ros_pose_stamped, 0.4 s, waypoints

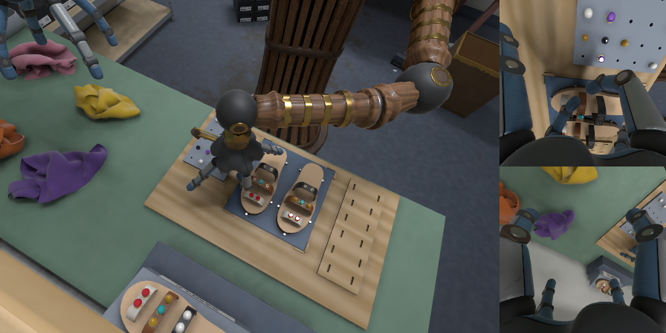R 555 -608 350, 28 1 -96, 47 87 14, 195, tips 0 -110 179, 109 0 179, 0 109 179, -109 0 179. L 663 -211 91, -1 1 -100, -85 -53 0, 21, tips 0 20 163, 142 0 162, 0 -21 163, -143 0 160. Camera 945 -174 743, -42 0 -91, -13 99 6
right_pose: {position: {x: 0.5552, y: -0.6080, z: 0.3500}, orientation: {x: 0.251, y: 0.958, z: 0.039, w: 0.135}}
right_gripper: {position: 0.1954}
right_thumb: {thumb_x: 0.0000, thumb_y: -0.1096, thumb_z: 0.1789}
right_index: {index_x: 0.1094, index_y: 0.0000, index_z: 0.1790}
right_middle: {middle_x: 0.0000, middle_y: 0.1094, middle_z: 0.1790}
right_ring: {ring_x: -0.1094, ring_y: 0.0000, ring_z: 0.1790}
left_pose: {position: {x: 0.6630, y: -0.2107, z: 0.0914}, orientation: {x: -0.875, y: 0.484, z: 0.005, w: 0.001}}
left_gripper: {position: 0.0213}
left_thumb: {thumb_x: 0.0000, thumb_y: 0.0203, thumb_z: 0.1627}
left_index: {index_x: 0.1415, index_y: 0.0000, index_z: 0.1615}
left_middle: {middle_x: -0.0002, middle_y: -0.0205, middle_z: 0.1625}
left_ring: {ring_x: -0.1433, ring_y: 0.0000, ring_z: 0.1601}

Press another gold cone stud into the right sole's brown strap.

right_pose: {position: {x: 0.5552, y: -0.6078, z: 0.3500}, orientation: {x: 0.251, y: 0.958, z: 0.040, w: 0.135}}
left_pose: {position: {x: 0.6404, y: -0.2830, z: 0.0884}, orientation: {x: -0.893, y: 0.451, z: 0.002, w: 0.001}}
left_gripper: {position: 0.0214}
left_thumb: {thumb_x: 0.0000, thumb_y: 0.0198, thumb_z: 0.1628}
left_index: {index_x: 0.1431, index_y: 0.0000, index_z: 0.1597}
left_middle: {middle_x: -0.0001, middle_y: -0.0199, middle_z: 0.1628}
left_ring: {ring_x: -0.1463, ring_y: 0.0000, ring_z: 0.1571}
